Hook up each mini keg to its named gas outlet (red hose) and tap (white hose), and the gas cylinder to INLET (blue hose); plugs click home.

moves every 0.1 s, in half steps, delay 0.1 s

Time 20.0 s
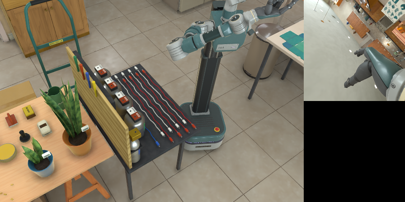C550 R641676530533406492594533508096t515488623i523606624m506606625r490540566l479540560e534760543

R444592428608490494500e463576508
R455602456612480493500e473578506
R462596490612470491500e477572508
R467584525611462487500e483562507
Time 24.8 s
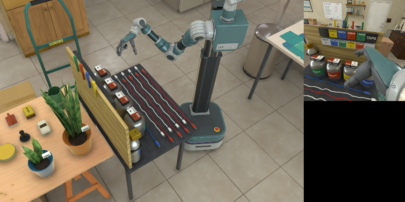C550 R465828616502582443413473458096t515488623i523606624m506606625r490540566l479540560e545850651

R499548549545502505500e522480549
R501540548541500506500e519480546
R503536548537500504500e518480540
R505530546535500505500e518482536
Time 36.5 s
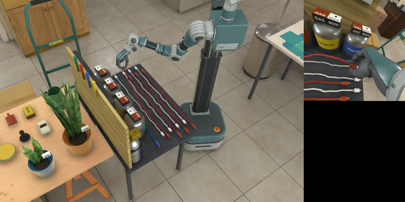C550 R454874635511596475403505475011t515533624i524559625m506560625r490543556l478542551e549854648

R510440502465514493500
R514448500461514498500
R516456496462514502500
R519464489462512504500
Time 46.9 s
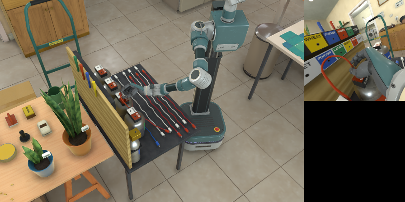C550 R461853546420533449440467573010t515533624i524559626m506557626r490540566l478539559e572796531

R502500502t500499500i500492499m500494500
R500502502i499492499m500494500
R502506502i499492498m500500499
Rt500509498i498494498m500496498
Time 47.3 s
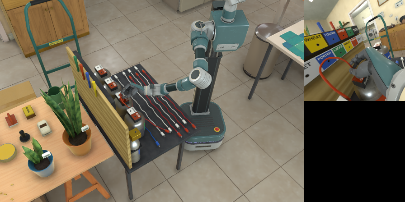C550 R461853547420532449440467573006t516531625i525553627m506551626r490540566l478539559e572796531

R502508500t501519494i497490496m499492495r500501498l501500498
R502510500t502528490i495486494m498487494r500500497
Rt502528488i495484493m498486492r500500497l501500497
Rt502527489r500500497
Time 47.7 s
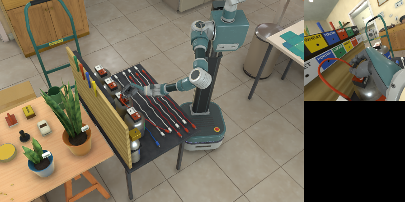C550 R461853546420532449441467573003t516534625i525553626m505551626r490540564l479540558e572796531

Rr500500497l500500498
Rr500500497l500500498
Rt502527489r500500497l500500498
hold
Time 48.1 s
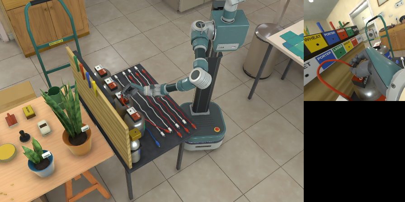C550 R461853547420532449441467573002t517535624i526553626m507551626r490540560l479540555e572797531

R501512504r500501497l500501498
R501516506
R501520506
R501524504r499501499l500501499
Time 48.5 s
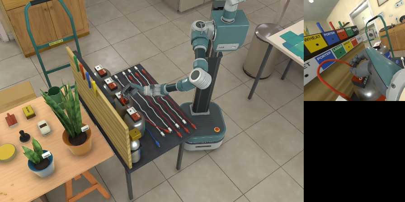C550 R461853547420531449441467573002t517535624i526554626m507551626r491541557l479541552e571798531

R502528502502500498500
R502530500
R498528500i493483493m497485492r500502499l500501499
R496524501
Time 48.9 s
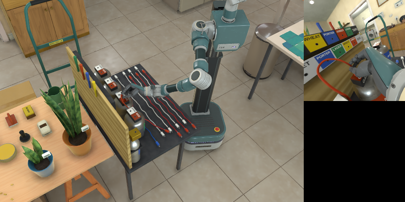C550 R461854547419530449441467574002t517536624i527554627m508552626r490542557l478542552e571799532

R496514501
R496502501
R496502501e496492499
Re492494499
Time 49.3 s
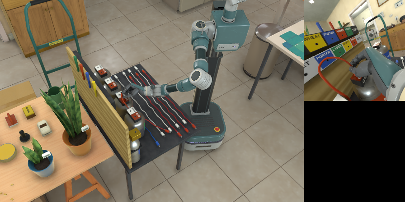C550 R461854547420532449440467573002t517536624i523554627m508552626r490543556l478542551e572798531

hold
hold
R498504500t500524490i498485494m497488493r500500501l501499501
R498502502t499512496i500495498m499498497r500499502l500500502
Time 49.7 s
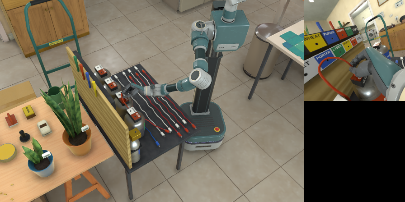C550 R461854547420532449440467573002t517536624i523554627m507551626r490543556l478542551e571798531

R501502504t498498499i501507499m501510499r500498505l501497505
R503500504t497493500i500512500m502513500r500498508l500498504
R503498506t496491500i500515499m501513500l500499503
R509496509t497493500i500508499m500507500r500499505l500500502
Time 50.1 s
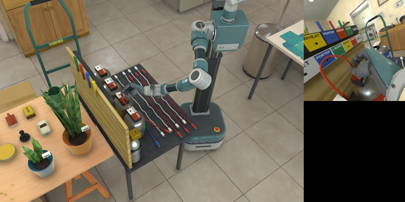C550 R461854548420532449440467573016t517531624i524562626m506562625r490541563l478540556e572797531

R528494522t497495500i500501499m501502500r500500502
R544492536t498499500l500500502
R560500548t500501500e533506501
R567516555t501502500l500500502e533520505
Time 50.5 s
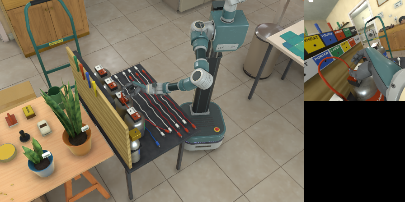C550 R467853553420532449440467573025t514526624i524566625m507566625r490540566l478540558e577798531

R562546551t501502500l501500501e526540510
R553572542e517560518
R544590536l501499501e516576526
R539592532e525584535
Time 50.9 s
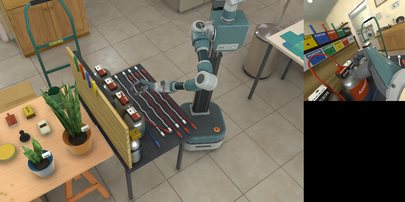C550 R479864562420532449440467573023t515528624i524566625m507566625r490540566l479540559e582809535

R526562522e522556525
hold
hold
hold
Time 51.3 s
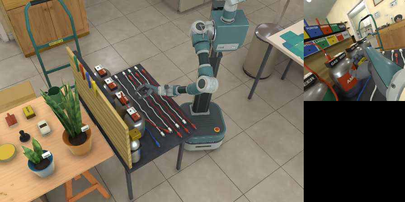C550 R484875566420532449440467573023t515528624i524566625m507566625r490540566l479539560e585816538

hold
hold
R500498500
hold
hold
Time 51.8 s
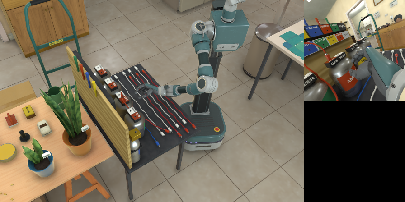C550 R483874566420532449440467573023t515528624i524566625m507566625r490540566l479539560e585816538

hold
R505500536510488498500e502528514
R507500572522476497500e498556529
R494496594526468496500e474576540
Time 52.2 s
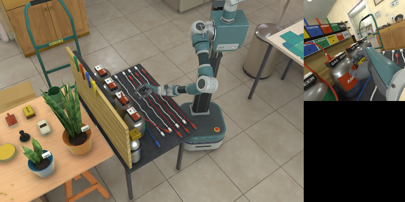C550 R484875570423535447436464568023t515528624i524566625m507566625r490540566l479539560e585821541

R476492597524466498500e458588555
R462488595522466497500e459604579
R456484594522466497500e456604596
R456480594523468494500e443594604
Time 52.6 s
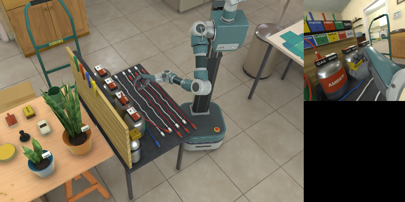C550 R479874587436545438423457547023t515528624i524566625m507566625r490540566l479539560e579836550

R453480592525470494500e434582609
R452484586527470492500e430568614
R452486582529472490500e431552616
R453492578531476489500e434538613
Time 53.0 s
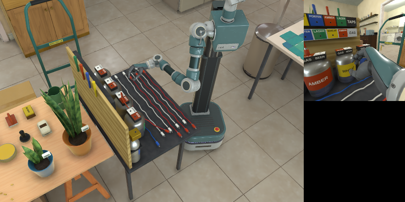C550 R470871605454560435413455520023t515528624i524566625m507566625r490540566l479539560e566854573

R457498573533478489500e442528612
R458506567533480489500e462524621
R459514563535482491500e471516618
R460524559535482491500
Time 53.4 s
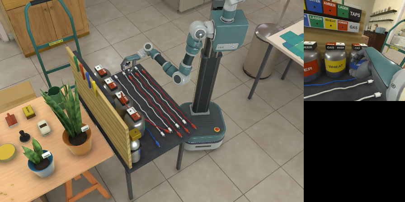C550 R459872623472579446408462493023t515528624i524566625m507566625r490540566l479539560e553861604

R460530555535484491500
R461536550537484490500
R463542548537484492500
R465546546538486494500
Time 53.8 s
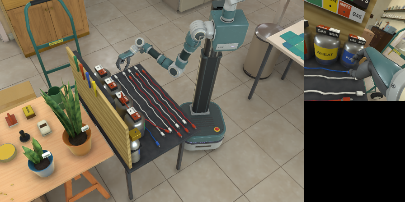C550 R451879635483592465408473472023t515528624i524566625m507566625r490540566l479539560e546859620

R466550540538486494500
R466556531538484494500
R467560525538484494500e468480529
R471574510535482493500e470482517
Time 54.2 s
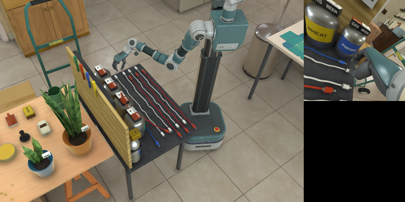C550 R443891644491599489411487456023t515528624i524566625m507566625r490540566l479539560e540856629

R477578497533482493500e473486510
R489554494521488495500
hold
hold
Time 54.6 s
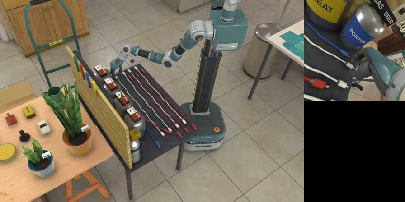C550 R439904645496600507416500446023t515528624i524566625m507566625r490540566l479539560e537854631

hold
hold
hold
R501500496
hold
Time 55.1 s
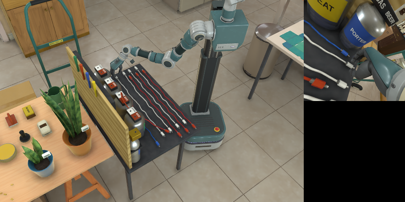C550 R439904645496600507416500446023t515528624i524566625m507566625r490540566l479539560e537854631

hold
R502498498
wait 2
R495512495500502502500
R489528492502504502500
R493536493
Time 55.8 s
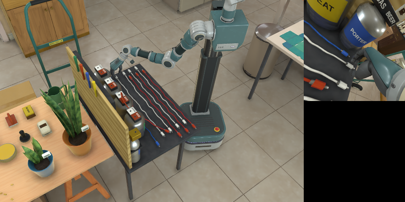C550 R439905645495600507415500447023t515528624i524566625m507566625r490540566l479539560e537854630

R499530496
R504516499
R504506499
Rt501503500m500499500
